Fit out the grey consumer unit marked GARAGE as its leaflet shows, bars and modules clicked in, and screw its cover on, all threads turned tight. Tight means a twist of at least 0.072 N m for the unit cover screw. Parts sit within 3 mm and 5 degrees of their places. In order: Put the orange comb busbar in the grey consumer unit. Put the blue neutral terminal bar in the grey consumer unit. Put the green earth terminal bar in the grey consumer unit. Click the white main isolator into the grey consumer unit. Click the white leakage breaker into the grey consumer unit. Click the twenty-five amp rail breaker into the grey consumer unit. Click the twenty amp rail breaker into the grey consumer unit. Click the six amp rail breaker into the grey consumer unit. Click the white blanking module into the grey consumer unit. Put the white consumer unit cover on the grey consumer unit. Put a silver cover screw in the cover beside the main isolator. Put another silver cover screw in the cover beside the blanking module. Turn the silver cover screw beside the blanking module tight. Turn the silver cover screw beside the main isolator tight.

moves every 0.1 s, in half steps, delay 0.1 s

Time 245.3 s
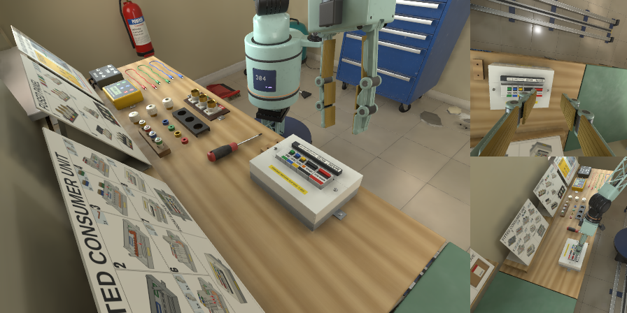C543 R545580356502594466558471424061e537435484

hold
hold
hold
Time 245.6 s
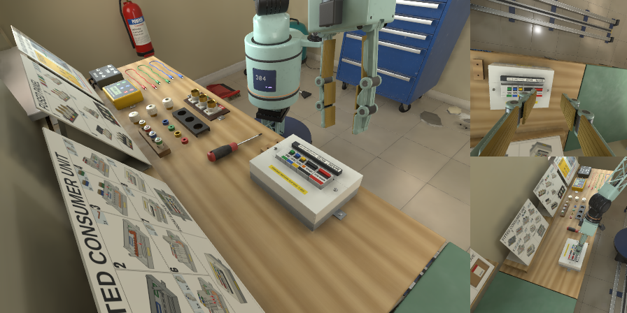C543 R545580356502594466558471424061e537435484

done
